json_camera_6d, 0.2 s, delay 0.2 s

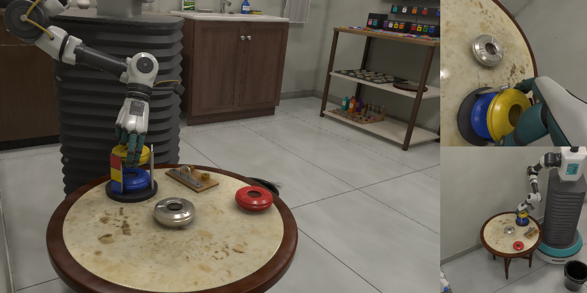R -230 15 1007, -29 84 45, 14 51 -85, 92, tips 15 -7 125, 24 101 125, 6 100 126, -10 43 56, -22 42 51. Base. Camera 1030, 6 -92 -38
{"arm": {"position": [-0.230, 0.015, 1.007], "rotation": [0.946, 0.184, 0.265, 0.139, 0.508, -0.850], "gripper": 0.092, "thumb": [0.015, -0.007, 0.125], "index": [0.024, 0.101, 0.125], "middle": [0.006, 0.100, 0.126], "ring": [-0.010, 0.043, 0.056], "little": [-0.022, 0.042, 0.051]}, "base": [0.000, 0.000, 0.000]}

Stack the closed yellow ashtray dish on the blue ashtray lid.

{"arm": {"position": [-0.233, 0.052, 1.023], "rotation": [0.947, 0.183, 0.265, 0.140, 0.507, -0.850], "gripper": 0.077, "thumb": [0.016, 0.016, 0.128], "index": [0.023, 0.089, 0.127], "middle": [0.007, 0.091, 0.126], "ring": [-0.010, 0.044, 0.055], "little": [-0.022, 0.042, 0.051]}, "base": [0.000, 0.000, 0.000]}
